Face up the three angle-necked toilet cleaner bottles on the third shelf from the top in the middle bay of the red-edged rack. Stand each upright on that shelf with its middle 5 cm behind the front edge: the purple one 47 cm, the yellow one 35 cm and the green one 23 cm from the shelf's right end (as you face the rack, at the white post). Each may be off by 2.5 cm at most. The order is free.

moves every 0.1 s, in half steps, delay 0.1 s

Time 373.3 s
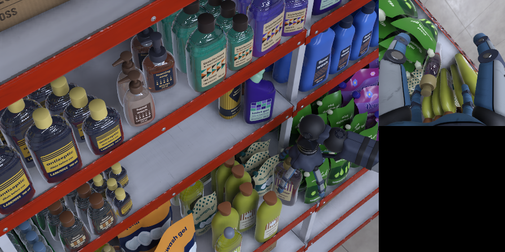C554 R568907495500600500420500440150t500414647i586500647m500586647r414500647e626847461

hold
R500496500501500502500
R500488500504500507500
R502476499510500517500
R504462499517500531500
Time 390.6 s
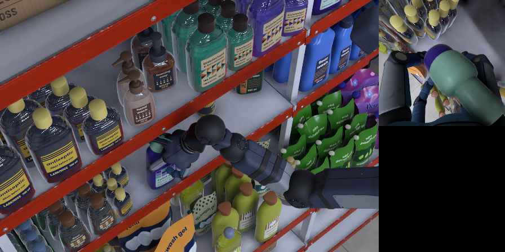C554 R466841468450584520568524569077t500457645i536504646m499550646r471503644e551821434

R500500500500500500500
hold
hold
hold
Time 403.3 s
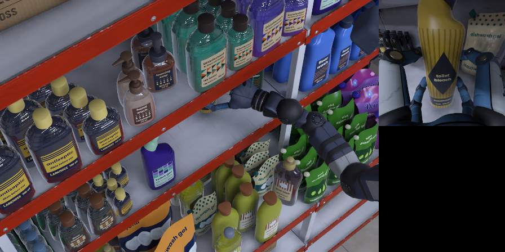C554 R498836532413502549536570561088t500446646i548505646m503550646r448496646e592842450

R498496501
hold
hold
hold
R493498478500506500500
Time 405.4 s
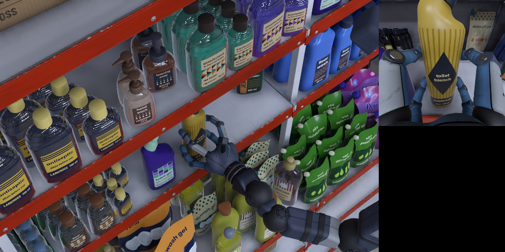C554 R488841490437502578556570543089t500446646i548505646m503550646r448496646e585851415

R500498500t500499500i501499500m500501500r499500500
Ri501498500
Rt500499500i501498500m499500500r499501500
Rt500499500i501498500m499500500r499501500
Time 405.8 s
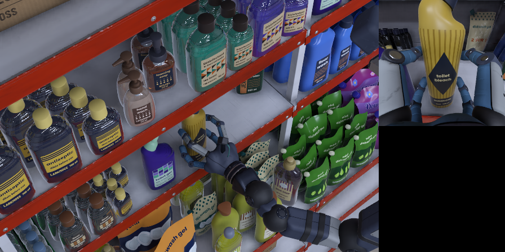C554 R488841490437502578556570543093t500444646i550507646m505552646r446495647e585851415

Rt500495500i505498500m498505500r495501500
Rt500491500i513496500m497511500r491503500
Rt500487500i517494500m496515500r487504500
Rt500489500i515496500m497513500r488503500
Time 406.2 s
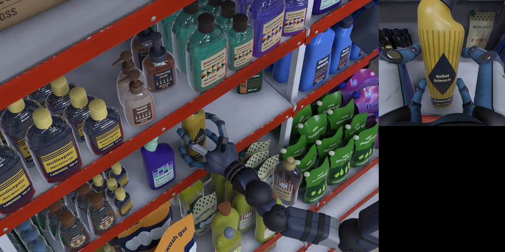C554 R488841490437502578556571543107t500437646i558504646m502559647r440498647e585851415

Rt500491500i511498500m499511500r489502500
Rt500490500i510499500m500510500r490501500
Rt500491500i510500500m500510500r490500500
Rt500492501i511500500m500511500r489500500
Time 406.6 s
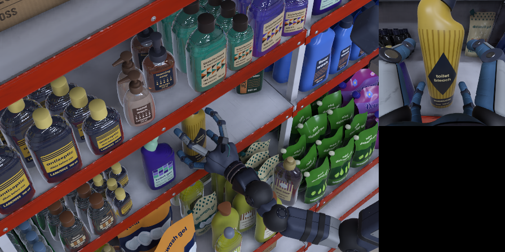C554 R488841490437502578556571543135t500423646i574500647m500574647r426500647e585851415

Rt500494501i511500500m500511500r489500500
Rt500495500
hold
hold
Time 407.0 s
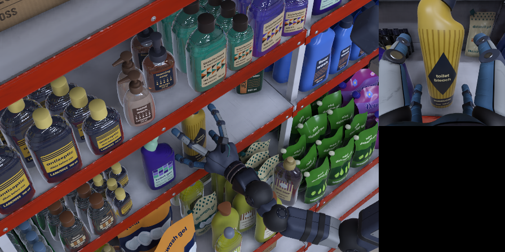C554 R488841490437502578556571543150t500415647i586500646m500586647r414500647e585851415

R514502483
R529502464
R546500447500502500500
R558496448500504500500
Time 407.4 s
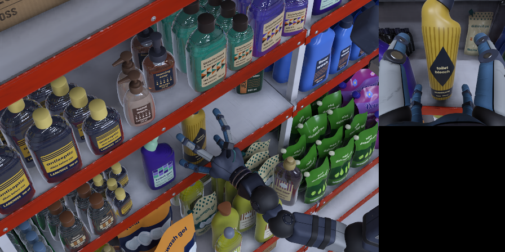C554 R492841484437502578556571543150t500414647i586500646m500587647r414500647e588852413

R569500486500510500500
R570502533500518500500
R565502565502522500500
R558502574502522500500
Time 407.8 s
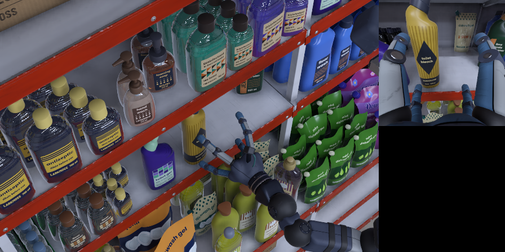C554 R507841485445502583560571538150t500414647i586500647m500586647r414500647e597855410

R557504578500522500500
R556504575498522500500
R558504576500522500500
R556504575500522500500
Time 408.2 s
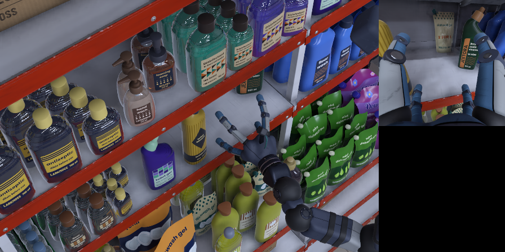C554 R520842502459502591565571527150t500414647i586500647m500586647r414500647e598855413

R556506575500522500500
R553504572500522500500
R544502558500518500500
R529502540500512500500
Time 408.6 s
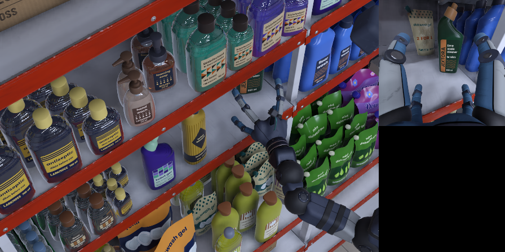C554 R533843518474502597569571517150t500414647i586500647m500586647r414500647e595854418

R516502520
R505500505
hold
hold
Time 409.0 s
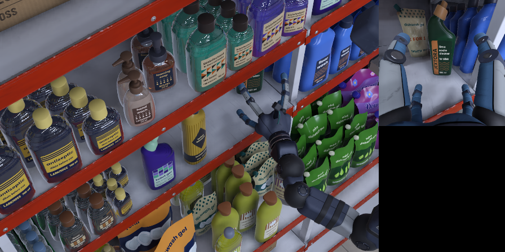C554 R536843522478502597569571514150t500414647i586500647m500586647r414500647e595853420

hold
R492506523500504500500
R484512550500508500500
R476512573500510500500
R476512583498508500500
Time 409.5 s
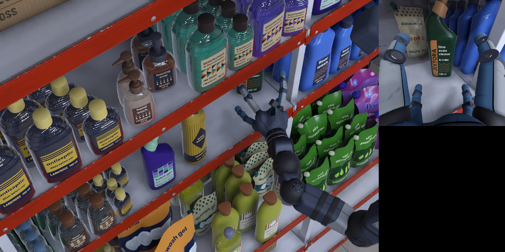C554 R534844527481502598570571512150t500414647i586500647m500586647r414500647e591852423

R481506580498504500500
R488504569
R491502553500500500500
R495500540
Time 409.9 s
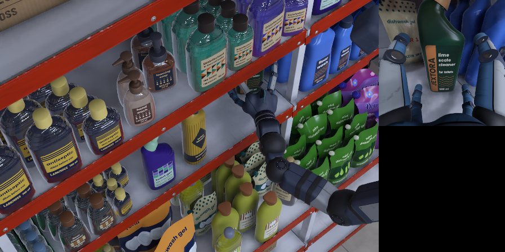C554 R530846543485502599570571509150t500414647i586500647m500586647r414500647e581845435

R497500520
hold
hold
hold
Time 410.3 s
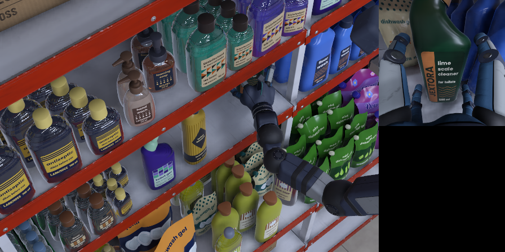C554 R529846550485502599570571509150t500414647i586500647m500586647r414500647e579842438

hold
Rt500504500i496500500m500496500r504500500
Rt500505500i495500500m500495500r505500500
Rt500505500i495500500
Rt500504500i496500500m500496500r503500499
Rt500503500i495500500m500496500r503500500
Rt500503500m500496500r504500500
Rt500502500i496500500m500496500r504500500
Rt500503500i496500500m500496500
Ri496500500r503500500
Rt500503500i496500500m500497500r504500500
Rt500503500i496500500m500497500
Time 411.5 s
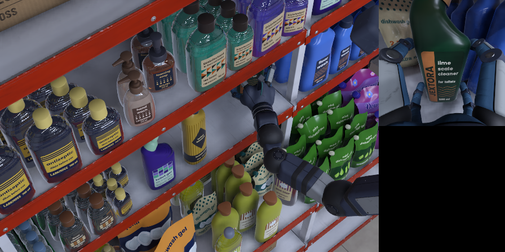C554 R529846550485502599570571509131t500426647i572500647m500573647r427500647e579843438

Rt500503500i496500500m500497500r504500500
Rt500503500i496500500m500497500r504500500
Rt500503500i496500500m500497500
Rt500503500i496500500m500497500r504500500
Rt500503500i495500500m500496500r504500500
Rt500498500i501500500
Rm500501500r499500500
Rt500508501i488499501m499490501r510500501
Rt500518500i475499499m499477500r523500500
Rt500524500i465499497m499467498r533500498
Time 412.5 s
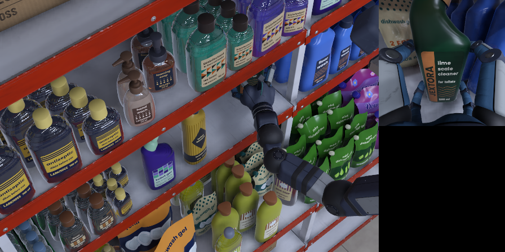C554 R529846550485502599570571509122t500430647i567501647m501568647r433500647e579843438

Rt500522499i468498497r530502497
Ri470494497m495472498r527506498
Rt500521499i472492497m493474498r525508498
Ri472490497m492473498r525509498
Ri472489497
Ri472488497m491473498r525510498
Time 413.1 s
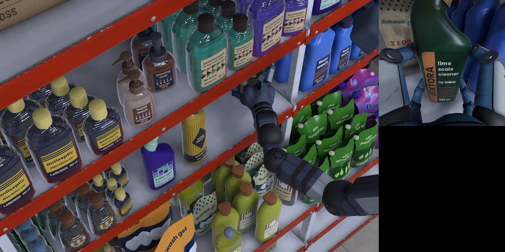C554 R529846550485502599570570509112t500434647i561505647m504562647r440496647e579842438

R502496500
R502488500i472487497m490473498r525512498
R500476500i472485496r525512497
R498464501
R498468501i472483496m489472497r526513497
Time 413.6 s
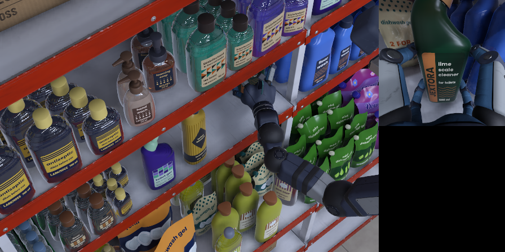C554 R530844549485503599571570509112t500435647i561505647m504562647r439497647e579843438

R500482500t500519500i472482496
hold
Ri472480496m488472497r526515497
R498498501
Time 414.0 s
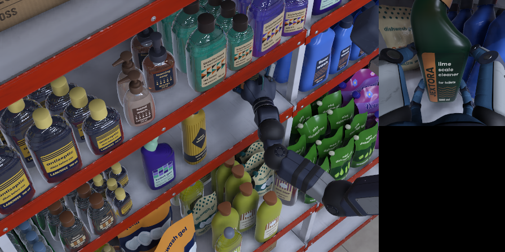C554 R529840549485503599570570509112t500435647i561505647m504562647r439497647e579843438

Ri472479496m487472497r526516497
hold
Rm486472497r526517497
hold
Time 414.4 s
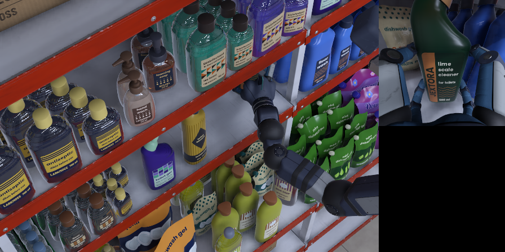C554 R529840549485502599570570509112t500435647i561505647m504562647r439497647e579842438

Rm485472497r526518496
hold
R500496502
hold
Ri473479496m484472497r527519496
hold
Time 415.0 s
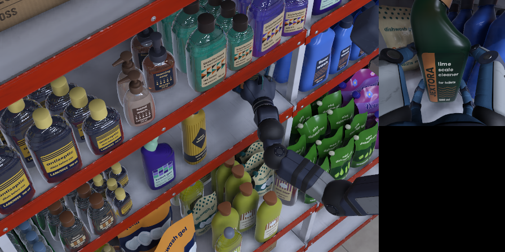C554 R529840550485502599570571509112t500435647i561505647m503563647r439497647e579842439

hold
R494498484500494500500t501520500m483472497
R484500463500488500500
R478502439500480500500t501519500m482472496
R471500425500474500500
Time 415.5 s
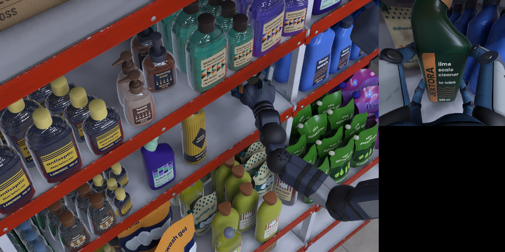C554 R527840544479503598570571513112t500435647i561505647m503563648r439498647e581844436

R470500419500474500500
R466498418502472500500
R466500418502472500500t501519500m481472496
R466502418500472500500
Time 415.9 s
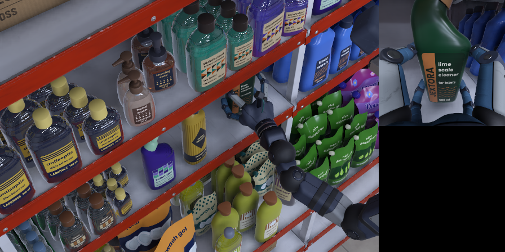C554 R520841526459503591565570527112t500435647i561505647m503563647r439497647e590851426

R467504422500472500500
R470508429502474500500
R481518452502482500500
R489524477
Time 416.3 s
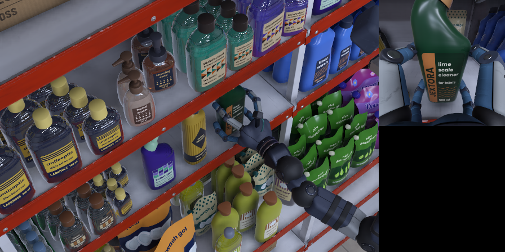C554 R513842511444503582560570538112t500435647i560505647m503563647r439497647e598854419

R496518493500498500500
hold
hold
hold
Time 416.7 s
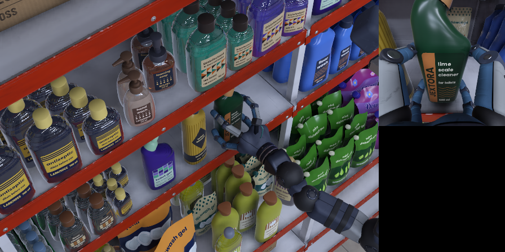C554 R512846507441502580558570541113t500435647i560505647m503563647r439497647e600855417

hold
Rt501510501i485494500m491485500r515509500
R500500502t500501500i500500501m500500501r500500501
Rt500499500i501500500m500501500r499500500
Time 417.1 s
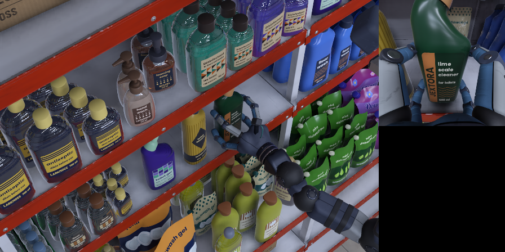C554 R512846507441503580558570541113t500434647i561506647m503563647r438497648e600855417

hold
Rt500499500i500498500m499500500r499501500
Rt500499500i501498500m499501500r499501500
R500498500t500495500i505498500m498505500r495502500
Rt500492499i511496499m497511499r489503499
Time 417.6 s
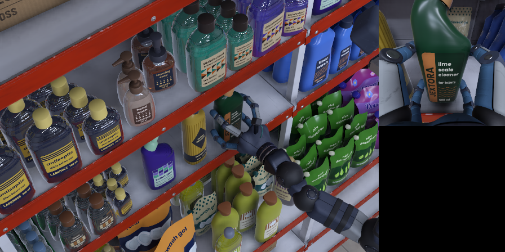C554 R512846507441503580558570541118t500432647i563506647m504566648r436496648e600855417

Rt500488499i515495499m497514499r485504499
R502500499i513496499m498513499r487502499
R514498483t500493500i511498500m499511499r489501499
R530500462t500495501i509499500r492500500
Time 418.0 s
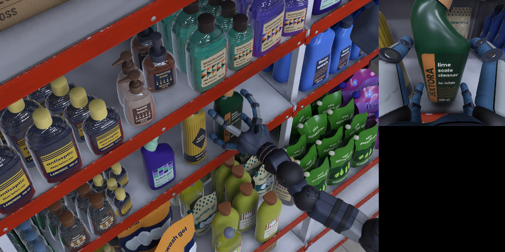C554 R512845507441503580558570541146t500419646i578501646m501581647r421500647e600855417

R543502440t500496500
R552500430t500497500
R557498425
R555498427
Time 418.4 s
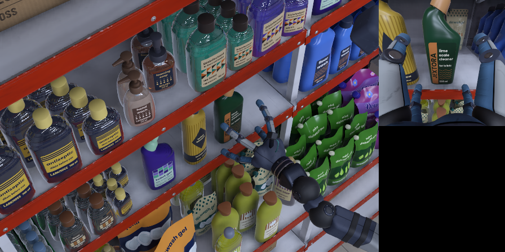C554 R522845494441503580558570541150t500414646i586500646m500586646r414500647e611857410

R545500441
R533500458
R518498478
hold
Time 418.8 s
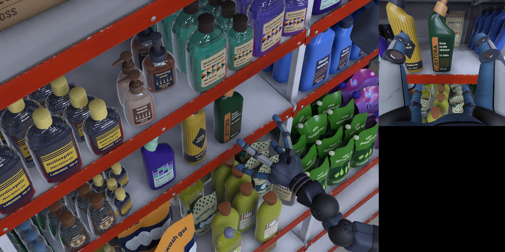C554 R531845482440503580558570541150t500414646i586500646m500586646r414500647e624856406

hold
hold
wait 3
R499500498
hold
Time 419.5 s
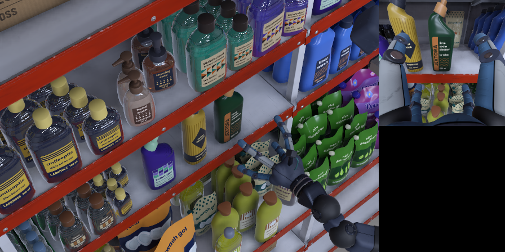C554 R531845482441503580558570541150t500414646i586500646m500586646r414500647e625856406

hold
hold
hold
hold
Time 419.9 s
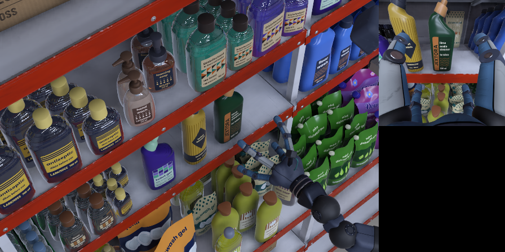C554 R531845481441503580558570541150t500414646i586500646m500586646r414500647e625856406

hold
hold
hold
hold
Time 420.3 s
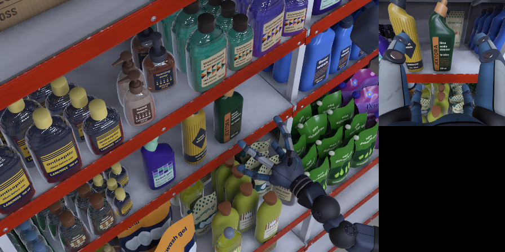C554 R531845481441503580558570541150t500414646i586500646m500586646r414500647e625856406

done
